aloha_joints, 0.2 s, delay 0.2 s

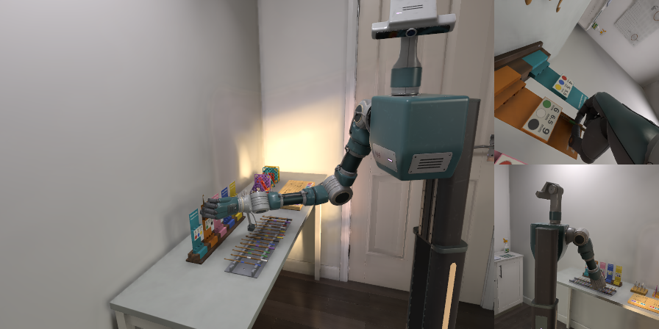R joints 10 23 -13 86 -28 4 -37, 673 -231 169, 91 -40 4, 40 92 4, 0, tips 18 36 106, 19 53 108, 7 44 70, -10 41 62, -21 39 57. Torso joints 793. Base. Camera 523 851 625, -3 -96 -26, -100 4 -5
[0.173, 0.401, -0.221, 1.495, -0.489, 0.075, -0.648, 0.00, 0.018, 0.036, 0.106, 0.019, 0.053, 0.108, 0.007, 0.044, 0.070, -0.010, 0.041, 0.062, -0.021, 0.039, 0.057, 0.793, 0.000, 0.000, 0.000]

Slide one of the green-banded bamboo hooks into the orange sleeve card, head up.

[0.162, 0.432, -0.256, 1.533, -0.470, 0.020, -0.622, 0.00, 0.018, 0.036, 0.106, 0.019, 0.053, 0.108, 0.006, 0.044, 0.070, -0.010, 0.041, 0.062, -0.021, 0.039, 0.057, 0.793, 0.000, 0.000, 0.000]
